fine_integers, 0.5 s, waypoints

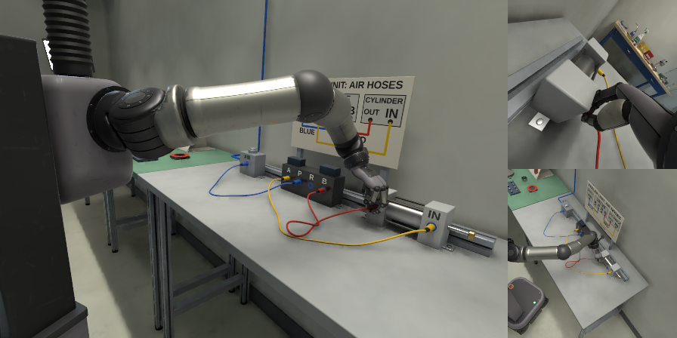R 445 -535 54, 7 -4 -100, -55 -84 0, 6, tips 10 31 104, 21 50 105, 6 50 105, -9 36 46. Base. Camera -286 -524 319, 88 40 -26, 43 -90 5
44501,-53535,5443,29880,-8950,1156,591,1043,3108,10398,2074,4955,10544,649,4965,10479,-905,3623,4649,0,0,0

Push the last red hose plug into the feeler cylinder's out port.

43746,-53226,6384,29956,-8744,1273,1322,1030,2779,10408,2064,5295,10563,671,5278,10499,-906,3626,4641,44,-13,14
